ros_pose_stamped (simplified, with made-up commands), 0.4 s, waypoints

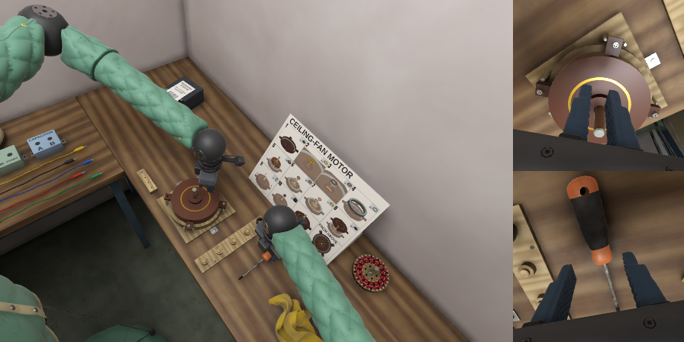R 679 -35 883, 0 0 -100, 1 -100 0, 52. L 635 222 956, 0 0 -100, -70 -72 0, 17. Base. Camera 370 -218 1801, 41 40 -82, 79 -60 10
right_pose: {position: {x: 0.6788, y: -0.0352, z: 0.8831}, orientation: {x: -1.000, y: -0.006, z: 0.001, w: 0.001}}
right_gripper: {position: 0.0516}
left_pose: {position: {x: 0.6350, y: 0.2225, z: 0.9555}, orientation: {x: -0.927, y: 0.375, z: -0.001, w: 0.002}}
left_gripper: {position: 0.0168}
base: {forward: 0.0000, left: 0.0000, turn_left: 0.000}

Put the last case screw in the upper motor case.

right_pose: {position: {x: 0.6785, y: -0.0346, z: 0.8833}, orientation: {x: -1.000, y: -0.007, z: 0.000, w: 0.001}}
left_pose: {position: {x: 0.5878, y: 0.3089, z: 0.9655}, orientation: {x: -0.926, y: 0.377, z: 0.000, w: -0.001}}
base: {forward: 0.0000, left: -0.0001, turn_left: 0.000}
